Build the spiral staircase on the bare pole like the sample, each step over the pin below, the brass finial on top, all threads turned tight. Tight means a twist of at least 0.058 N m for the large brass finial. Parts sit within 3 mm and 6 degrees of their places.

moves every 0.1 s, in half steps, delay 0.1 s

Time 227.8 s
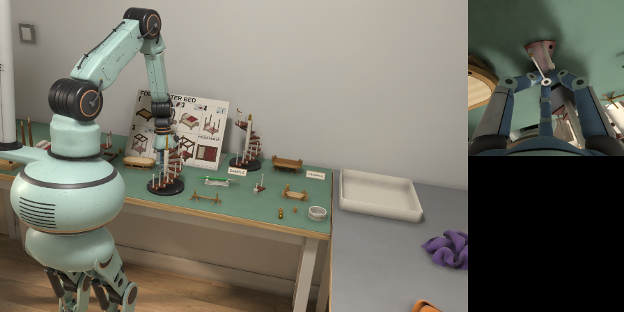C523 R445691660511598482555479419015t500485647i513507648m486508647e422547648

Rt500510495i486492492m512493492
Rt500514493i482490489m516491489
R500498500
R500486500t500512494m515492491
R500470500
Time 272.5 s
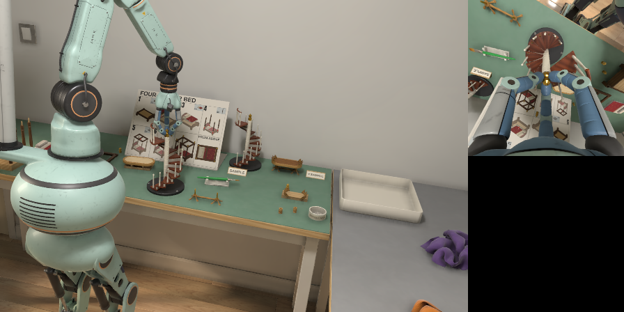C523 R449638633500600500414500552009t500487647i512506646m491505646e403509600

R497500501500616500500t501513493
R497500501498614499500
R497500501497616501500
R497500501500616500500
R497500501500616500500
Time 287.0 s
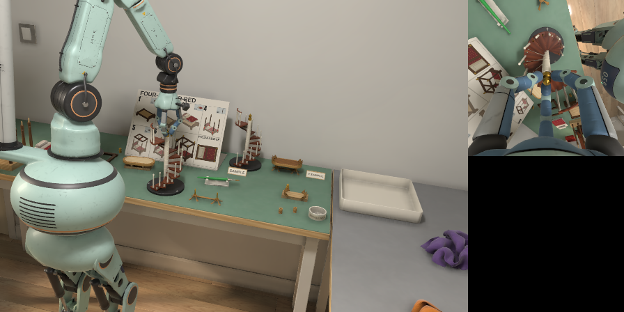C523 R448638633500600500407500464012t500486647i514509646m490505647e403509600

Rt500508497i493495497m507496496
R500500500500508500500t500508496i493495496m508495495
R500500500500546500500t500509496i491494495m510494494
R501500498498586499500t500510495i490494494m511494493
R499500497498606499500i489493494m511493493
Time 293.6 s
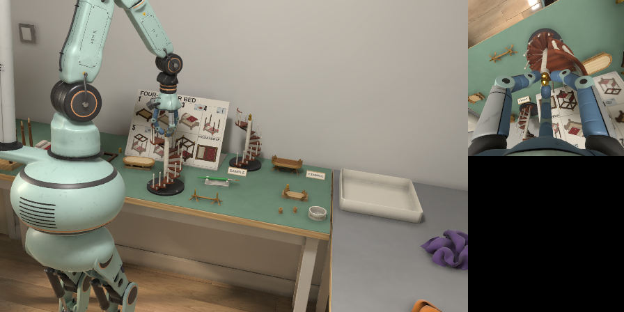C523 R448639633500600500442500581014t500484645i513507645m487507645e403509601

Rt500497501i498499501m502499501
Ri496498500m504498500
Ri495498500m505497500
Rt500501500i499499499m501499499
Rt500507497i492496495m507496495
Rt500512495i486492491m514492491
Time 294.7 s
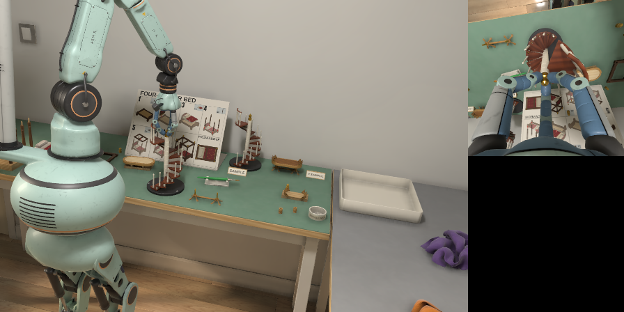C523 R448639633500600500446500584009t500485645i510506646m491505646e403509601

R500498500500606500500
R500500500500610500500
R498500499498610499500
R498498499498610499500
R498500499500610500500
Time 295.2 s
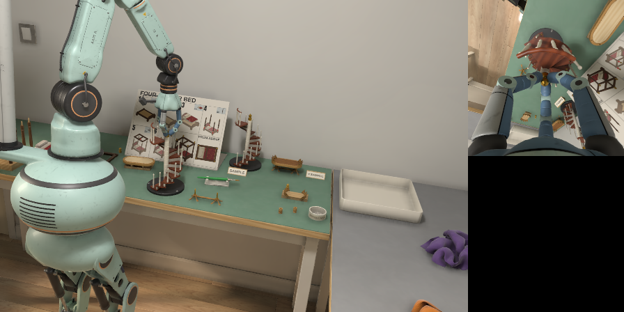C523 R449639633500600499543500590009t500485645i510505646m490505646e404509601

R496500498500614500500
R496500500498612499500
R496500500498612499500
R496500500500610500500
R497498501500610500500i483494490m514485489
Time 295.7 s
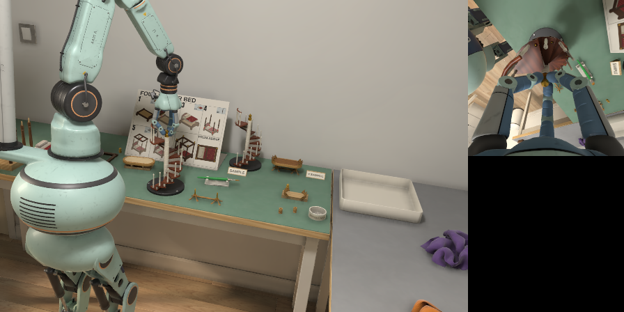C523 R449639633500600500600500507009t500486645i510503646m493510646e404509601

R497498501500612500500
R497500501498612499500i482497490m511482489
R496500500498610499500i482500490m510480489
R496498498498612499500t500508496i482502491m508478489
R495498498500612500500i482503492m506476490
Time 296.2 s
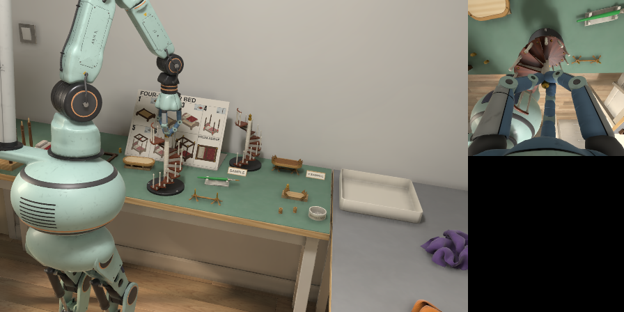C523 R449639633500600499556500417006t500489644i508499644m497513644e404509601

R492498499500612500500t500509496i483505493m506475490
R492498499498612499500
R491498500498610499500i483507493
R490498502498610499500
R492498503498606499500
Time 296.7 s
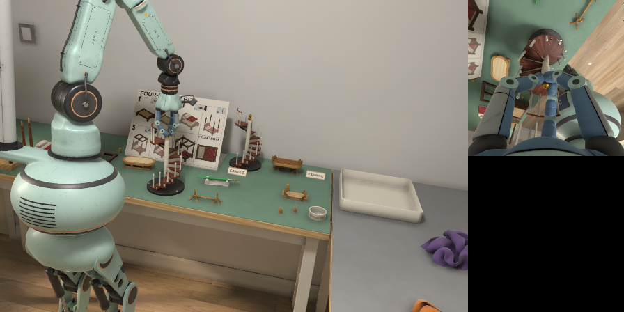C523 R449639632500600500457500410006t500489644i509498644m501513643e404509601

R492498503500568500500i485498492m506483492
R491496505500524500500
hold
Rt500509495i485502493m502484494
Rt500507496i490498495m503492496
Rt500502499i496501499m500496499
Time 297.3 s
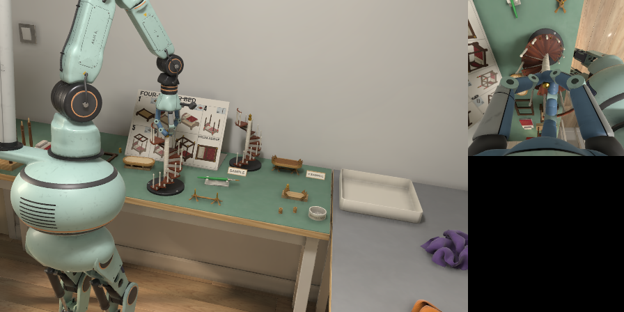C523 R449639632500600500432500427006t500489644i509495643m504512642e404509601

Rt500499500i501501500m499500500
Rt500497500i502502500m496501501
Rt500495500i503503500m494502501
Ri501503499
Rt500499500m495500501
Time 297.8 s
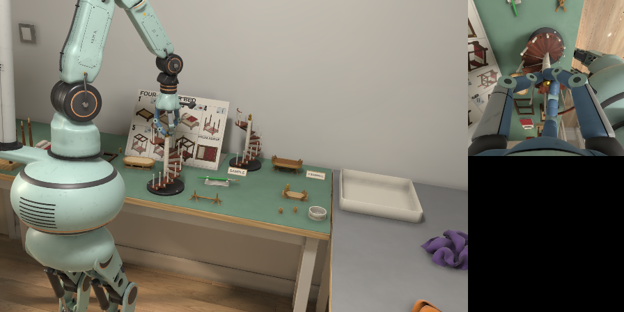C523 R448639633500600500432500427015t500484645i514496644m502515642e403509601

Rt500502499i499503499m497500500
R500500500500492500500t500502500m498500500
R500500500500452500500
R500500500502412501500i498502500m500499500
R498500499502392501500
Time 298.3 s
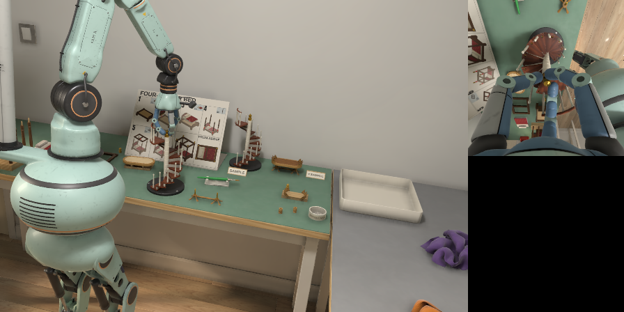C523 R448639633500600499452500412014t500485645i515498643m498515643e404509601

R500500500500390500500t500497502i500511503m489492504
R499500502500390500500i501509504m487494504
R499500502501398503500t500502501i501509503m490494503
R500500500501436503500i501503501
Rt500505500
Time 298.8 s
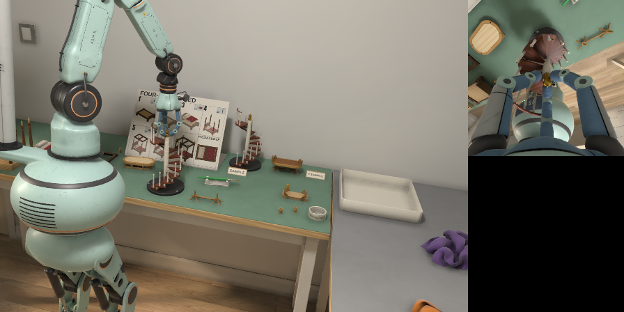C523 R448639633500600500545500411017t500485646i515509647m486509646e404509601

Rt500504500
Rt500504500
Rt500501499i498498499m502499499
Rt500505497i492494496m508495496
Rt500510494i485491492m515492492
R500500500501508498500i488493494m512493493
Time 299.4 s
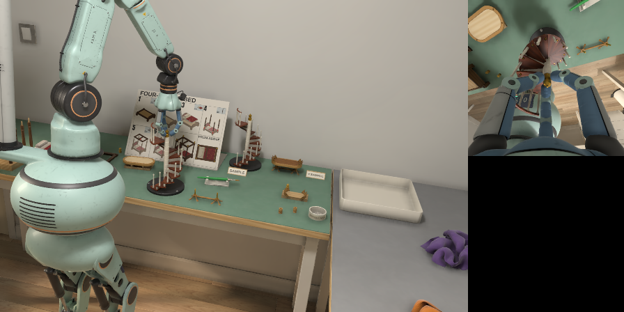C523 R448639633499600500549500413011t500489646i513507645m488507646e404509601

R500500500499546497500i490495495
R500500500498588499500m511494494
R502500501500608500500
R500500500500612500500t500508496i488498494m509492494
R500500500498612499500m508490494
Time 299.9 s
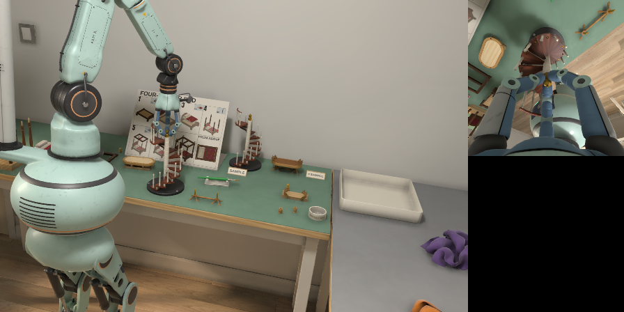C523 R448639633500600500486500401009t500490645i514504645m491509645e404509601

R500500500498604499500i486501494m506488494
R501500498500564500500t500509496i484501494
R499498497500522500500t500510495i482502493m508487493
Rt500511494i481502492m511486492
Rt500512493i480502491m511485491
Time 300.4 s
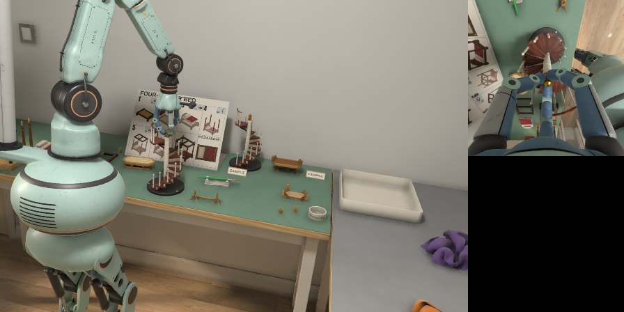C523 R449639633500600500432500427008t500490645i514502645m490508645e404509601

Rt500509495i486498493m510491493
Rt500503499i495501498m503496498
Rt500499500i501501500m499501500
Rt500497500i502502500m497501500
Rt500495500i504503500m495502500
Rt500492500i504507501m493502501
Rt500492500i503508501m495501501
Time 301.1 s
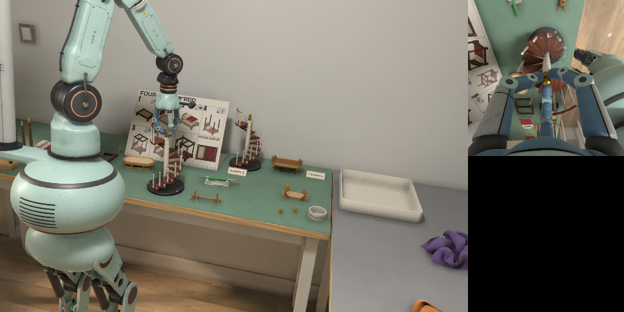C523 R448639633500600500432500427019t500484646i518504645m486510645e403509601

Rt500495501i500505501
R500498500m499500501
R500484500i499501501m499500501
R500466500t500493500i505504500m493503500
R498440499501500498500m493503500
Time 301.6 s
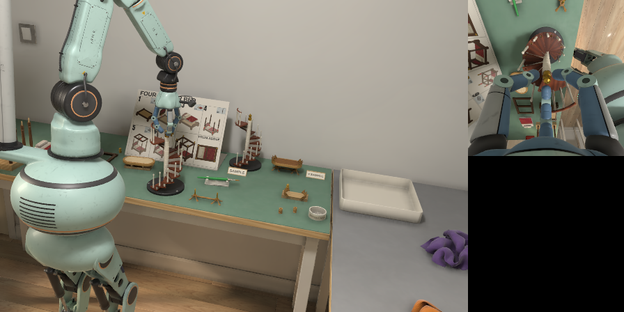C523 R448635633500600500432500427028t500477647i519511646m481511647e401508599

R494422495503500497500t500496500i504503500m495503500
R481426483509500489500t500490500i510506500m490506500
R467438470515500481500t500494500i506504500m495503500
R461452465519500478500t500486500i512507500m488507500
R471476476514500484500
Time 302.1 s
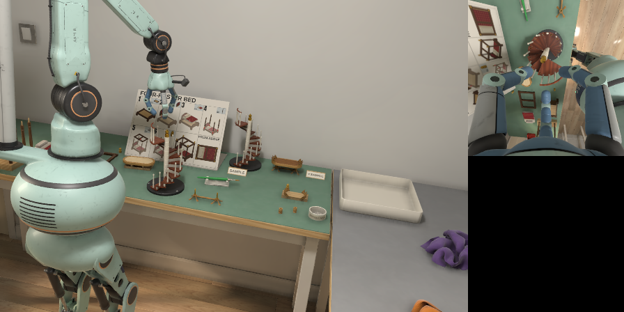C523 R442617627513599511433517427054t500465647i530517646m470517647e377505579

R491492491t500493500
R502500501
hold
hold
R498500499
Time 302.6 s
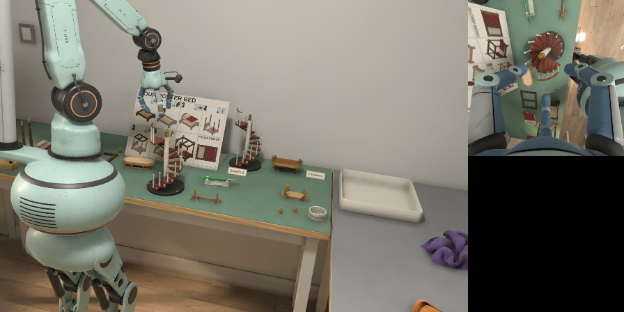C523 R441616626516598513434520428068t500458647i536521646m463521647e374505576

hold
hold
hold
hold
hold
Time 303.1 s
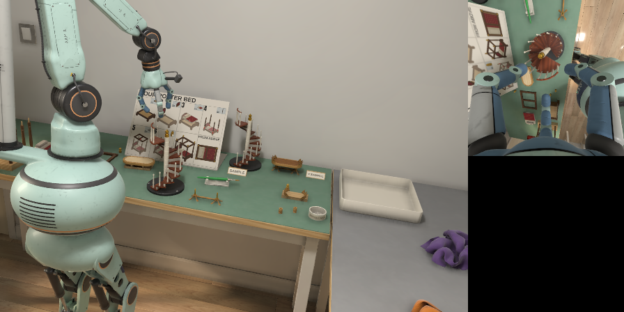C523 R441616626516598513434520428068t500458647i536521646m463521647e374505576

hold
hold
hold
hold
hold
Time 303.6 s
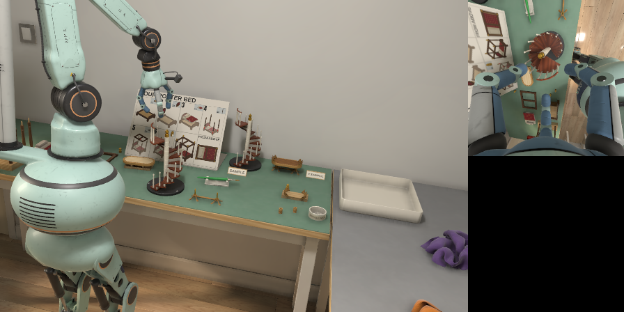C523 R441616626516598513434520428068t500458647i536521646m463521647e374505576

done
